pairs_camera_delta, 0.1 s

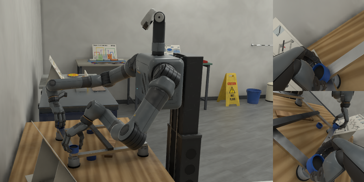R -463 199 1862, -3 97 23, 51 21 -84, 44, tips 16 18 124, 26 78 125, 6 78 124, -15 71 121. L -310 279 1522, -2 98 22, 91 -7 41, 43, tips 16 -17 123, 26 -77 125, 6 -77 124, -15 -70 121. Base. Camera 712, 3 -98 -22

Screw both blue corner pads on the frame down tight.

R: position x=+0 y=-1 z=-1 rotation rx=-0.1 ry=-0.1 rz=+0.0 grip=-15 thumb thumb_x=+4 thumb_y=+32 thumb_z=-9 index index_x=-2 index_y=-21 index_z=-4 middle middle_x=+0 middle_y=-12 middle_z=-3 ring ring_x=+0 ring_y=+0 ring_z=+0 | L: position x=+1 y=+1 z=+1 rotation rx=+0.1 ry=+0.0 rz=+0.0 grip=-15 thumb thumb_x=+4 thumb_y=-32 thumb_z=-9 index index_x=-2 index_y=+21 index_z=-5 middle middle_x=+0 middle_y=+12 middle_z=-3 ring ring_x=+0 ring_y=-1 ring_z=+0 | base forward=+0 left=+0 turn_left=+0.0
